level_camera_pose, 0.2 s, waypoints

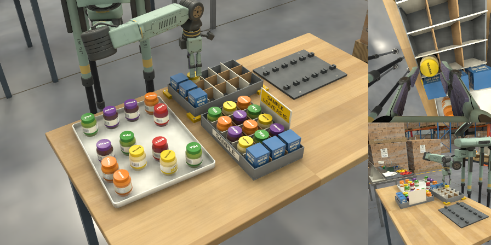R -3 906 1444, 0 100 0, 30 0 -95, 50. Base. Camera 1009, -3 63 78, 100 4 0
R499726611500600500530500405050 B500500500

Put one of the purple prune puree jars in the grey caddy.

R495717608
